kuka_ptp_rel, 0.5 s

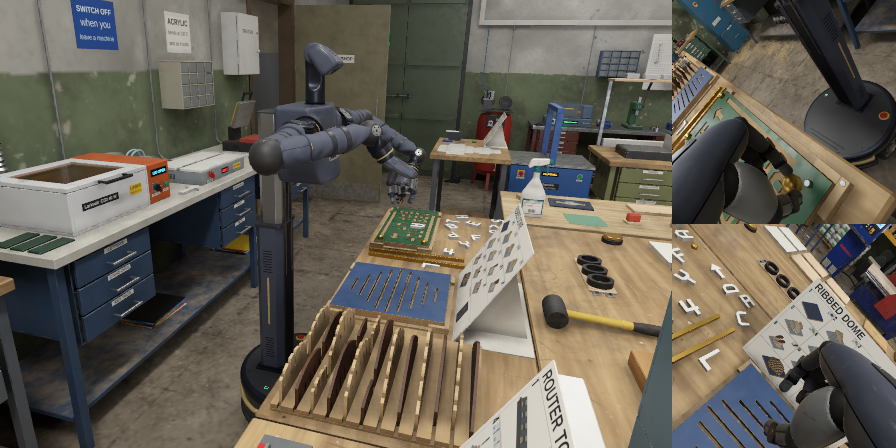R joints 82 86 -71 134 77 -67 34, 425 -290 272, 0 0 -100, 96 29 0, 19, tips 15 23 125, 15 71 125, 6 44 74, -10 40 66, -21 39 59. L joints 53 88 -81 97 125 -76 -117, 313 426 67, -1 -4 -100, 38 92 -4, 9, tips 15 -28 124, 16 -59 125, 7 -45 62, -10 -43 56, -22 -42 51. Torso joints 780. Base. Camera 620 -1650 653, -27 91 -32, 96 29 2

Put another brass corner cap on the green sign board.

R: PTP_REL {A1 0.02, A2 0.04, A3 0.01, A4 0.07, A5 0.00, A6 -0.01, A7 0.03}
R: GRIP(19.6)
L: PTP_REL {A1 -0.76, A2 0.15, A3 -0.52, A4 0.42, A5 -0.64, A6 0.68, A7 -1.15}
L: GRIP(0.0)
